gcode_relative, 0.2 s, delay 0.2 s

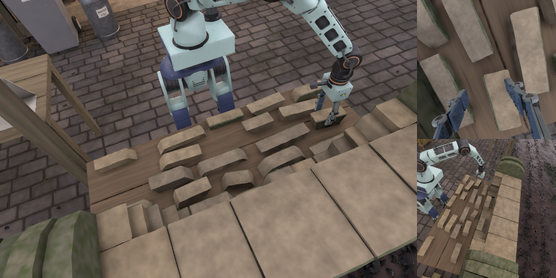R 438 408 112, 0 1 -100, -99 12 0, 72. Base. Camera 918 -203 919, -57 13 -81, 36 93 -10

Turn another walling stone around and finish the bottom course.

G91 G1 X-3.4 Y11.4 Z-1.7 A-0.2 B-0.3 C-0.5 S71.6
